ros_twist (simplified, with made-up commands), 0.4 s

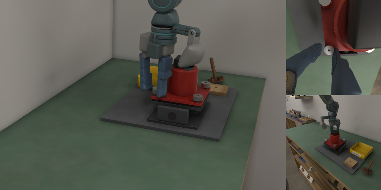R 605 181 91, 0 0 -100, -100 5 0, 34. Camera 40 1086 488, 53 -77 -36, -82 -58 4

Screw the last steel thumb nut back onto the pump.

twist: {linear: {x: 0.005, y: -0.006, z: 0.000}, angular: {x: 0.00, y: 0.00, z: 0.49}}
gripper: {position: 0.000}
